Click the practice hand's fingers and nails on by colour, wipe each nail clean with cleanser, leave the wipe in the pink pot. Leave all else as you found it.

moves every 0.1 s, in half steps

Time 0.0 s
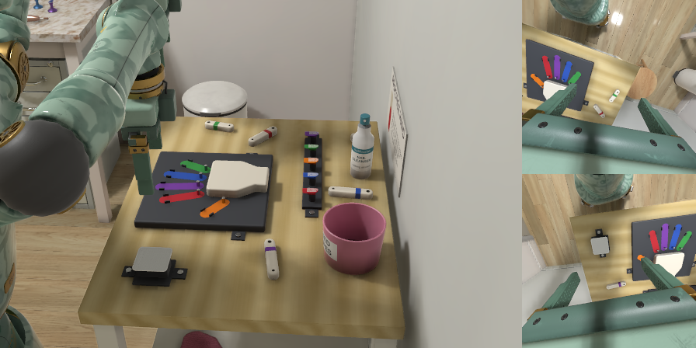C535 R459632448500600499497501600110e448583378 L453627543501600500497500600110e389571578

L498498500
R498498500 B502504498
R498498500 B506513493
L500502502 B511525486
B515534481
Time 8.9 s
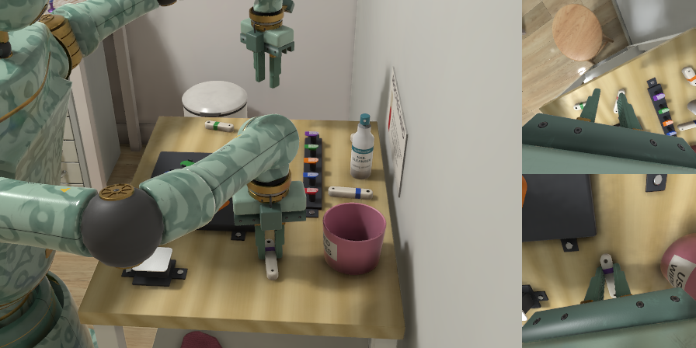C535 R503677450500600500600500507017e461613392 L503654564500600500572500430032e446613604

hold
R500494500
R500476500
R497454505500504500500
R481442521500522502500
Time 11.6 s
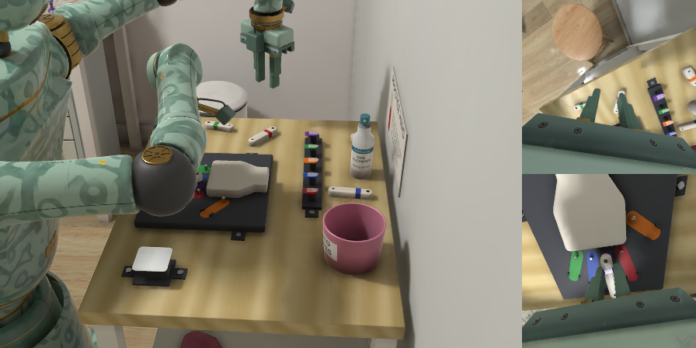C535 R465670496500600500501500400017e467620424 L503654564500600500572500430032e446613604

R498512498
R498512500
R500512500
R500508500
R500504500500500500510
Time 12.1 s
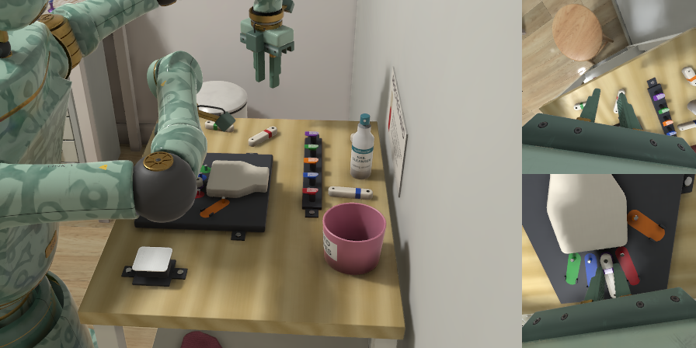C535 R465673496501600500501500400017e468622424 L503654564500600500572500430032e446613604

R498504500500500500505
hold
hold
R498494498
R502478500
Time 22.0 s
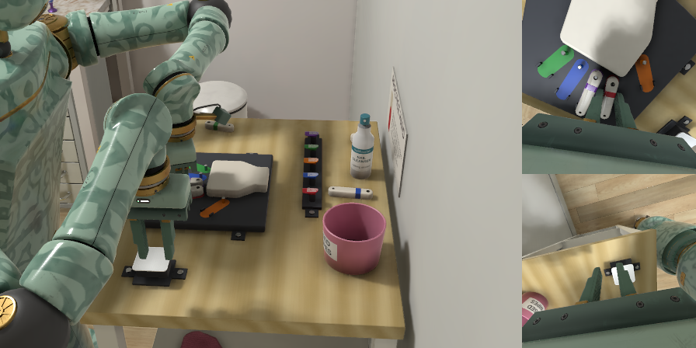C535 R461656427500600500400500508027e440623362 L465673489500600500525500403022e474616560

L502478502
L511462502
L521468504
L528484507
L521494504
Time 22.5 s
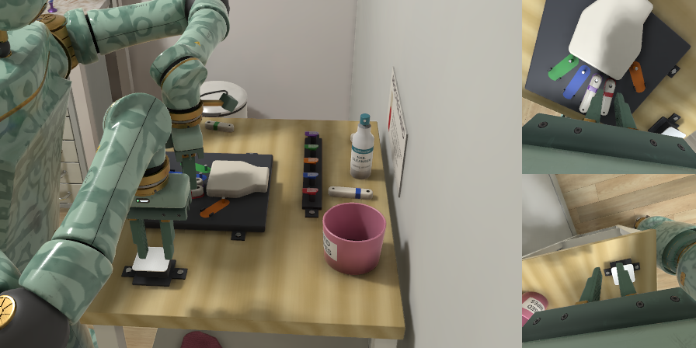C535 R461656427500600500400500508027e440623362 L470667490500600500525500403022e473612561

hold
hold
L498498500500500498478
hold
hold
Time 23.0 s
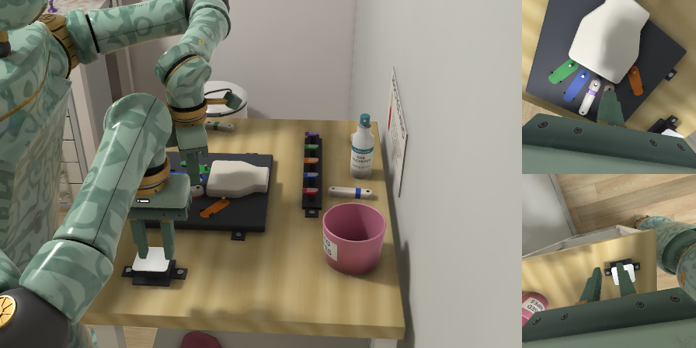C535 R461656427500600500400500508027e440623362 L471666490501600500525500403000e473612562

hold
L498502500
L498510500
L500518500
L500520500
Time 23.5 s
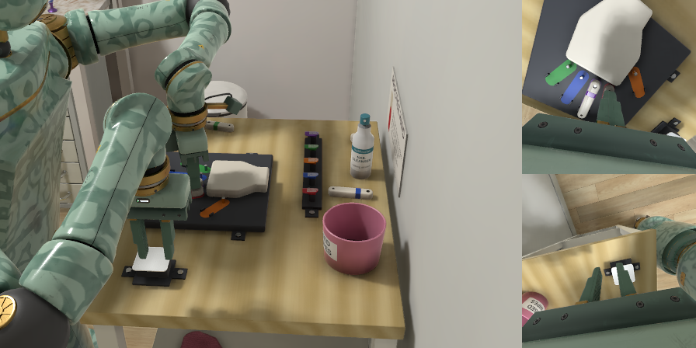C535 R461656427500600500400500508027e440623362 L471669490501600500525500403000e473614562

L498518500
L498516500
L498520500
L498524500
L498526500
L498528500
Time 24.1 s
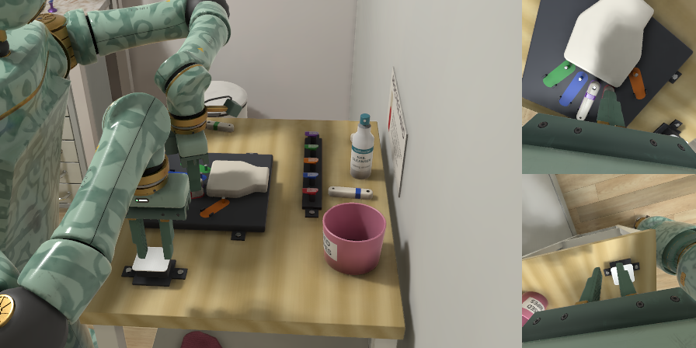C535 R461656427500600500400500508027e440623362 L471670490501600500525499403000e473615562

L498530500
L498532500
hold
L498534500
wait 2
L496508501
L496484501
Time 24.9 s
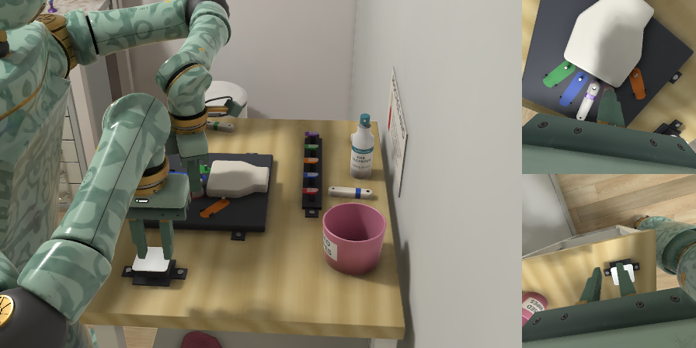C535 R461656427500600500400500508027e440623362 L471670490501600500525500403000e474615561

L496464501
L499454504500500500500
L502470522500504500500
L506490544500510500500
L508500570500518500500e481522566
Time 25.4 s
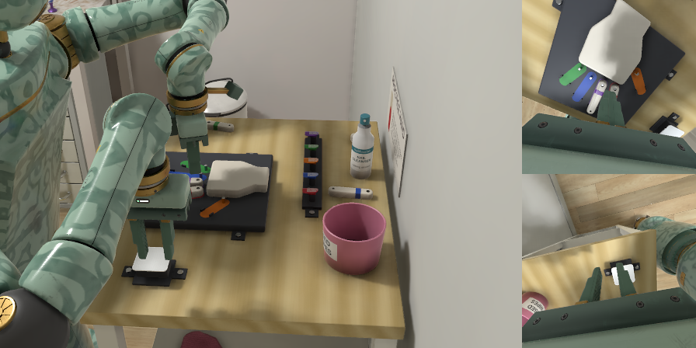C535 R462656427500600500400500508027e440623362 L471663495500600500521500402000e471610567

L512500591500522500500
L514500605502524500500
L513500611502526500500
L513502611502526500500
L513502611502526500532
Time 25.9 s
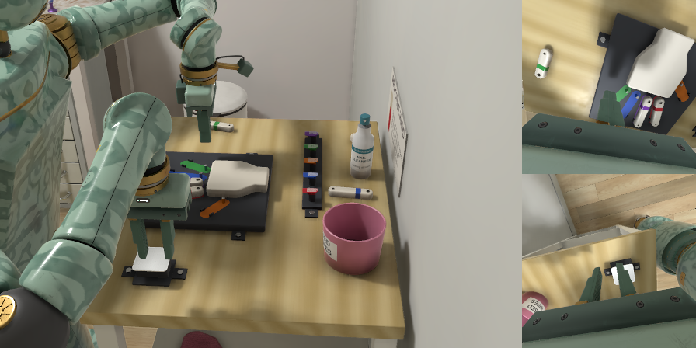C535 R461656427500600500400500508027e440623362 L474663523501600500498500400000e458617593

L514500613502528502500
L514502613502528502500
L513506601502524500500
L513512585502520500500
L508518556500512500500
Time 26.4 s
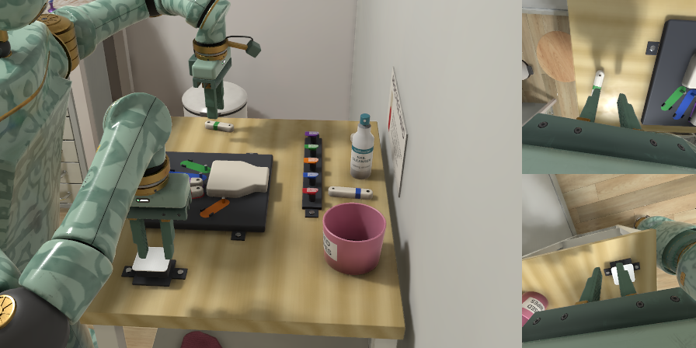C535 R461656427500600500400500508027e440623362 L477665552500600500474500403032e437622611

L503520528500506500500
L500514510
hold
L500500500
hold
L498502500
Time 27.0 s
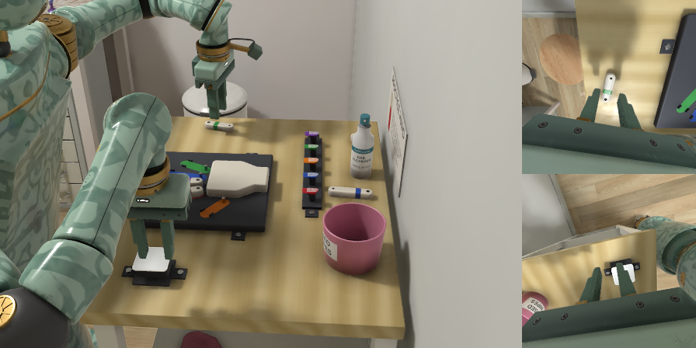C535 R461656427500600500400500508027e440623362 L477668556500600500472500404032e433624612

L498514502
L498524502500502500500
L498528502
L498528502
L498524500
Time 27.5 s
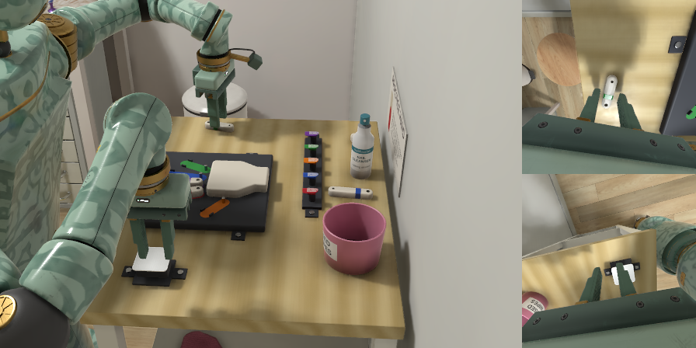C535 R461656427500600500400500508027e440623362 L477674557500600500471500404032e432626613

L498518500
L498510500
L500502500500500500478
hold
hold
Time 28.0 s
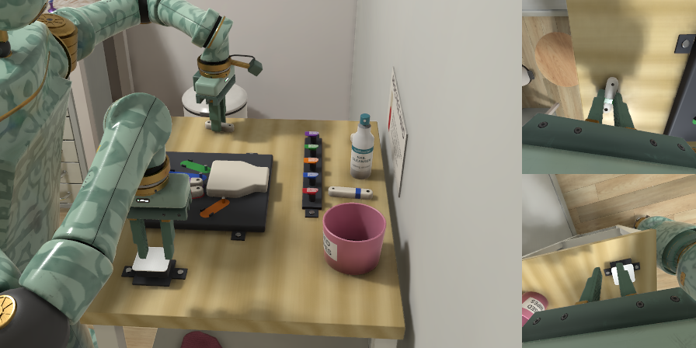C535 R461656427500600500400500508027e440623362 L477677557500600500471500404017e432627613

hold
L498496500
L498478500
L498458498500496500500
L496446489500474500500
L494446475500450500500
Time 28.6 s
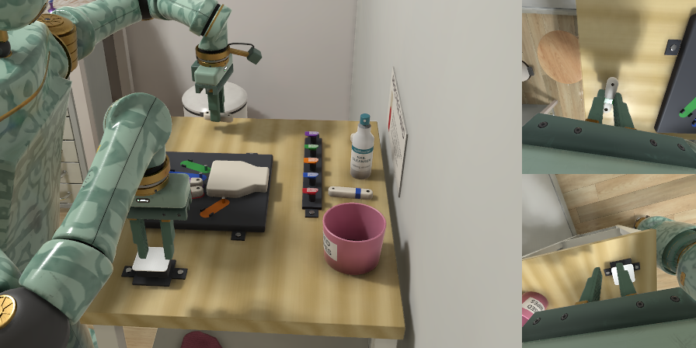C535 R461656427500600500400500508027e440623362 L477670556500600500475500403017e433624612

L491464461500426500500
L490482453500408500500
L489492449500400500500
L487498449498400500500
L487500449498400500500
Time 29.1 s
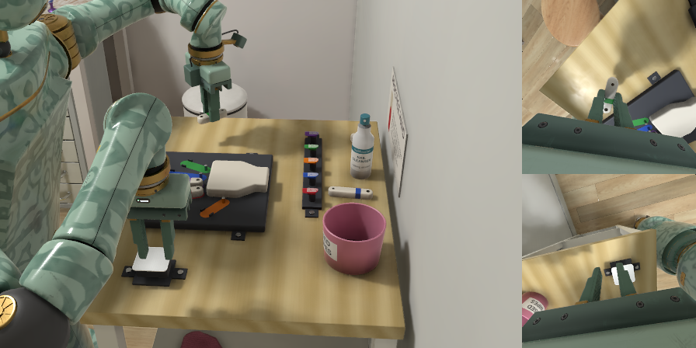C535 R462656427500600500400500508027e440623362 L474664542500600500560500420017e443618606

L487498449500400500500
L489498451500400498500
L489500449498398498500
L487500449498400500500
L487500449498398500500
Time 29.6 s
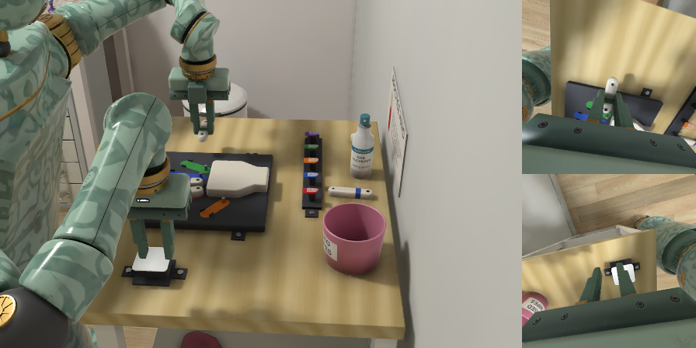C535 R461656427500600500400500508027e440623362 L472664528500600501600500504017e453610597

L488500451498400498500
L488502451498400500500
L490504455498410500500
L491508461500424500500
L492514475500446500500
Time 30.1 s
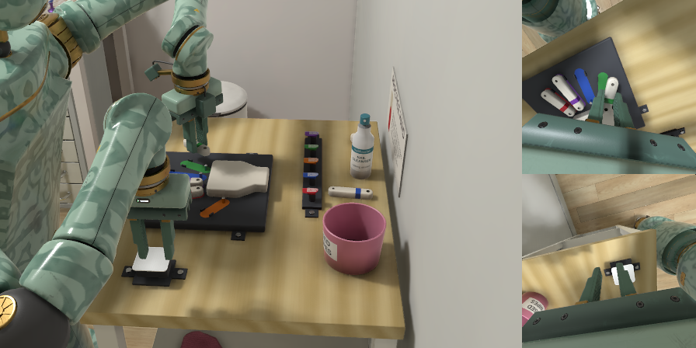C535 R461656427500600500400500508027e440623362 L470665515500600501561500579017e460600585

L495516485498468498500
L497512494498486498500
L498504498500496500500
hold
hold
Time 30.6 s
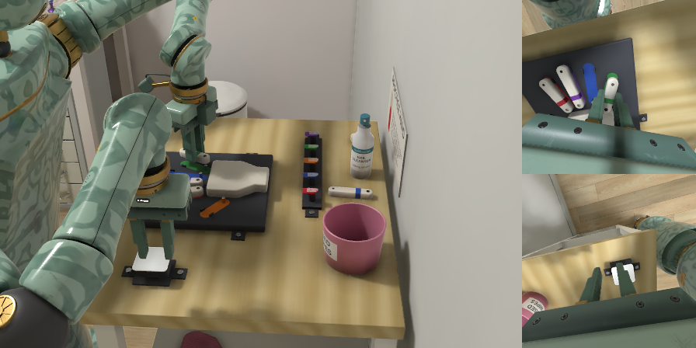C535 R461656427500600500400500508027e440623362 L469668513500600500548500588017e461600583

L500502500
L500506500
L500508500
L500510500
L498510500
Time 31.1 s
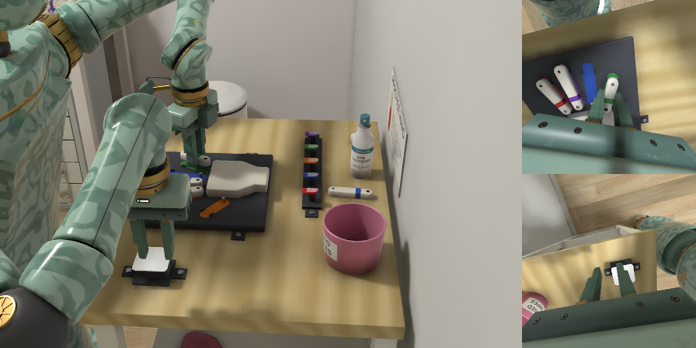C535 R461656427500600500400500508027e440623362 L469670513500600500548500588017e462601583

L498510500
L498516500
L500514500
L500506500
L500504500500500500510
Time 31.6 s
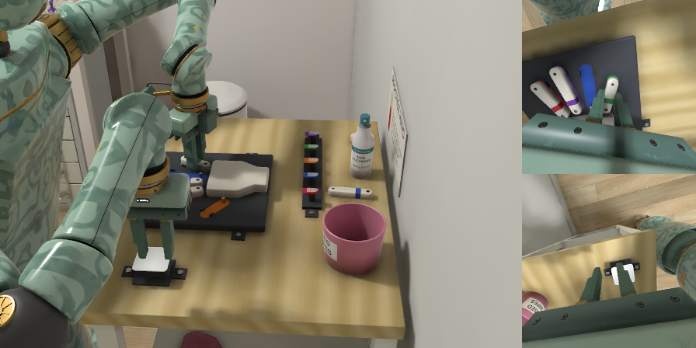C535 R461656427500600500400500508027e440623362 L469672513501600500548500588017e462603583

L500504500500500500505
hold
hold
hold
L498498500
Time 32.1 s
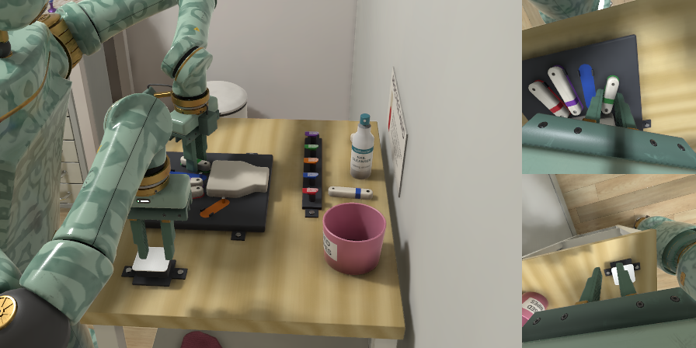C535 R462656427500600500400500508027e440623362 L469673513500600500548500588022e462603583

L498494500
L500478500
L506464497
L513468492
L518482487
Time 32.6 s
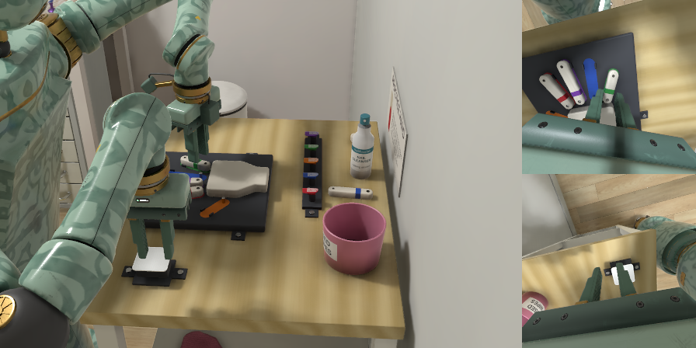C535 R461656427500600500400500508027e440623362 L471667512500600500548500588022e462600582

L515492491
hold
hold
L498500500500500500478
hold
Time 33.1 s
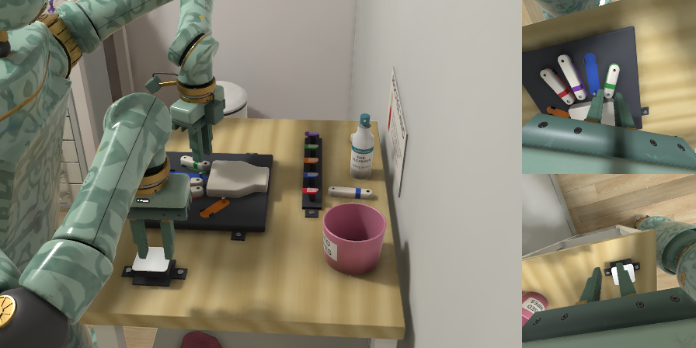C535 R461656427500600500400500508027e440623362 L473666511500600500548500588004e462599581

hold
hold
L498500500
L498510500
L500518500
L500520500
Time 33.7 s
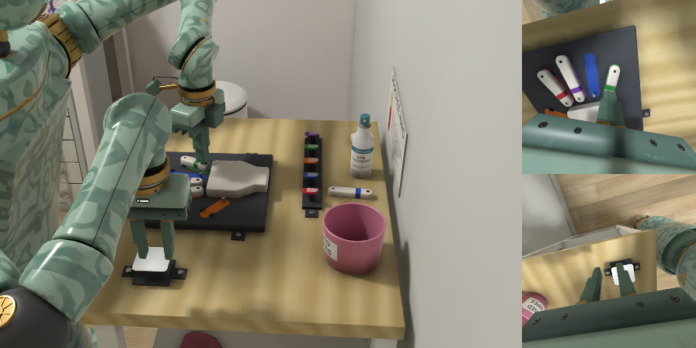C535 R461656427500600500400500508027e440623362 L473668511500600500548500588000e463601581

L498518500
L498516500
L498522500
L498524500
L498528500
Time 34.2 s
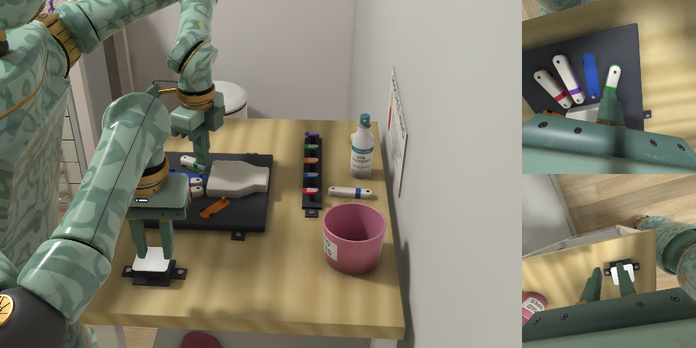C535 R461656427500600500400500508027e440623362 L473670511502600500548499588000e463602581

L498530500
L498532500
L498532500
L498534500
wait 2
L498510500
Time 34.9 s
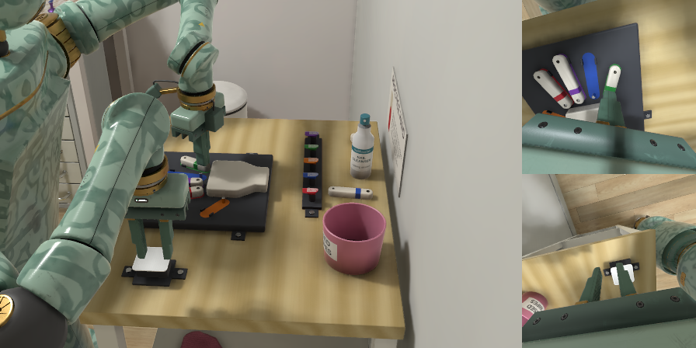C535 R461656427500600500400500508027e440623362 L473670511501600500548499588000e463602581

L498484502
L498464500
L500452502
L519470507500506498500
L545490513500514498500
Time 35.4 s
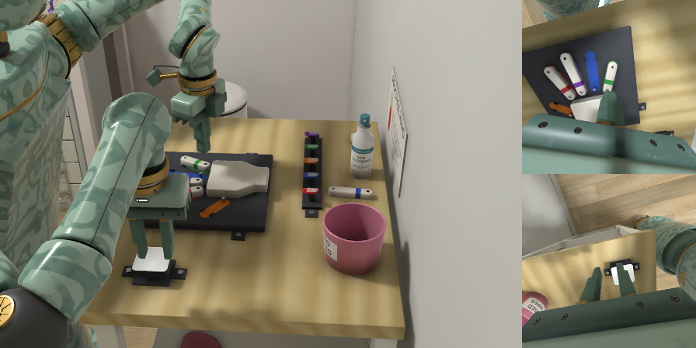C535 R461655427500600500400500508027e440623362 L473663511501600500549500587000e461598581

L573500522499522496500
L592500529499528492500
L605500531499532492500
L611500533499534492500
L613500533496534490500
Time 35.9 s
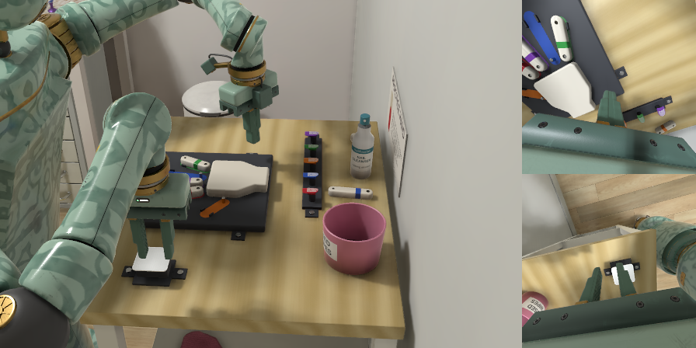C535 R461656427500600500400500508027e440623362 L500663520505600498571498570000e462606584

L613500533496534490500
L613500533496534490500
L613500531496534490532
L615498533496534490500
L613498531494534491500
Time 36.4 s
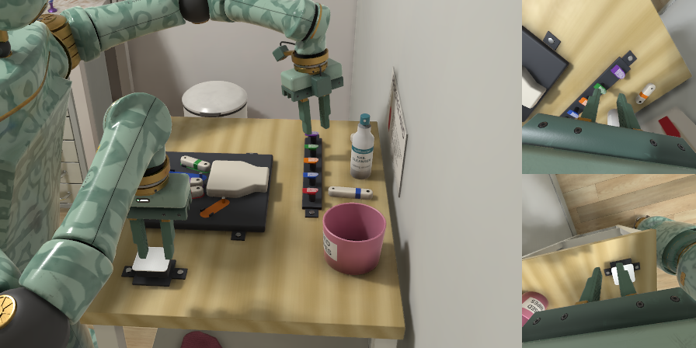C535 R461656427500600500400500508027e440623362 L531663531511599491590494544032e467615578

L602502529495532493500
L587508523497526492500
L557516514499516494500
L532520509499510496500
L515512504
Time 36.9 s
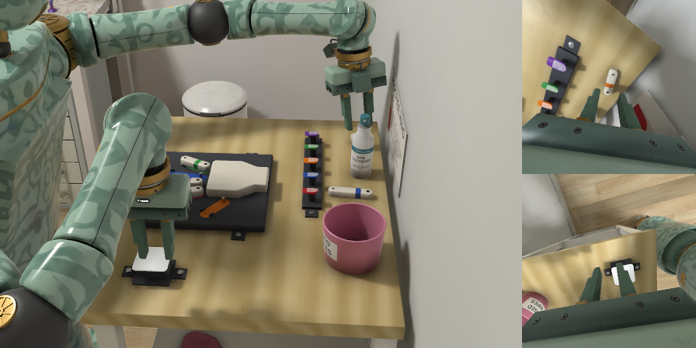C535 R462656427500600500400500508027e440623362 L550666537511598485597492524032e474619562

hold
hold
hold
L498512502
L497526505
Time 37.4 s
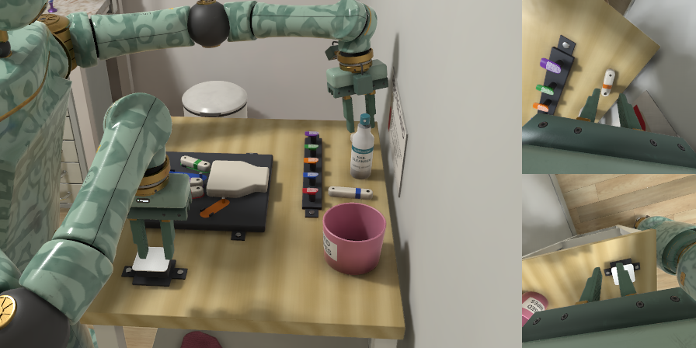C535 R461656427500600500400500508027e440623362 L551668538512598485597491524032e474620562

L496530503
L496528503
L496524501
L498518502
L500510500
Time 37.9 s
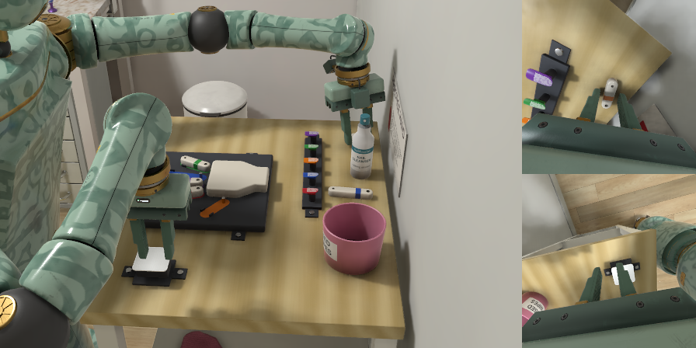C535 R462656427500600500400500508027e440623362 L550676538512598486597491524032e473624564

L500502500500500498478
Le499492504
L498498500
hold
L498496500
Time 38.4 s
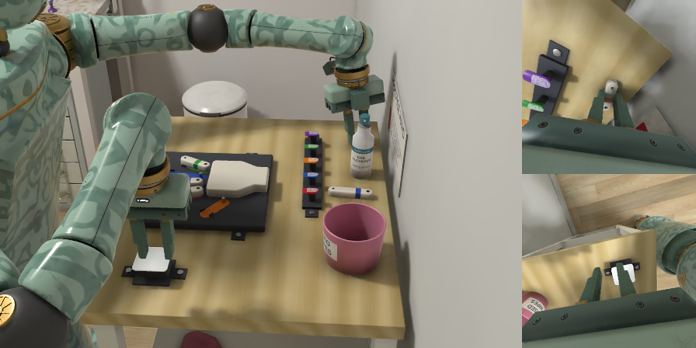C535 R461656427500600500400500508027e439623362 L550676538513598485597491524017e473624564

L498474500
L495450497500496500500
L474440480500478500500
L448444460500456502500
L425466444498436502500
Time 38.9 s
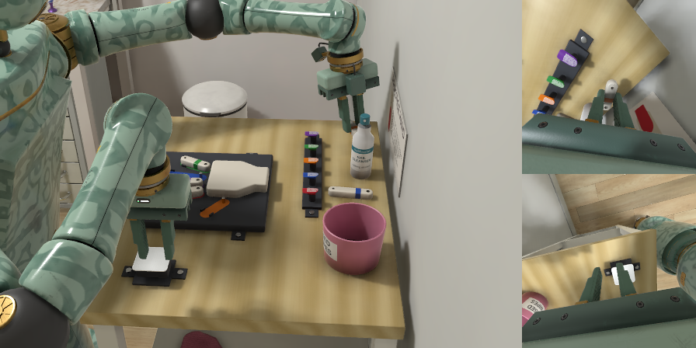C535 R462656427500600500400500508027e439623362 L545664534516598488591490541017e471617569

L409488431498422502500
L400500426498416502500e488454514
L400502424496416503500
L398502424496414503500
L398500424498414502500
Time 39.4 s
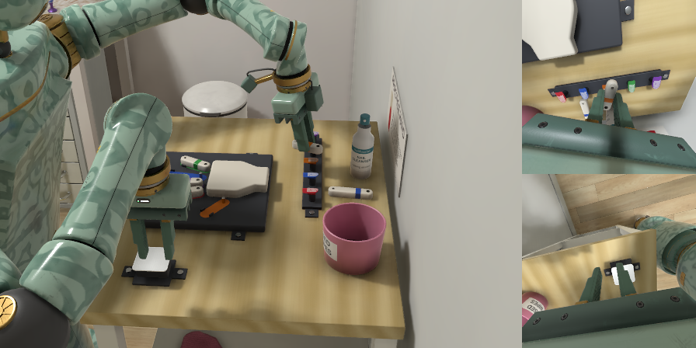C535 R462656427500600500400500508027e440623362 L520663512520598501535492593017e469605571

L400500428498414500500
L400502426498414500500
L400502426498414500500
L400500426498416500500
L407502433498422500500
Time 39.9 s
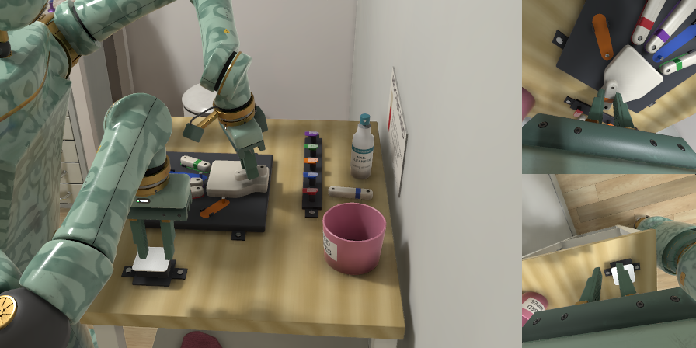C535 R462656427500600500400500508027e440623362 L493663491514598514456494590017e468587549

L419508441500432500500
L444516457498452500500
L470518477498474500500
L486512492498488500500
L495504497
